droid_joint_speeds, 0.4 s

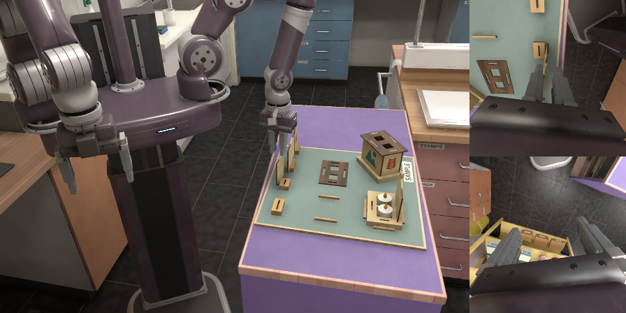R joints -22 12 5 126 0 37 22, 341 -76 333, 0 0 -100, 0 100 0, 94. L joints 85 33 29 136 0 -17 53, 78 384 139, 0 -1 -100, -67 -74 1, 19. Torso joints 881. Base. Camera 1014 25 773, -81 20 -55, 28 96 -7

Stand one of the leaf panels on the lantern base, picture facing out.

[0.00, 0.00, 0.00, 0.00, 0.00, 0.00, 0.00, 0.00, 0.01, 0.10, 0.02, -0.10, 0.00, -0.02, 0.01, 0.83, 0.000, 0.000, 0.000, 0.000]
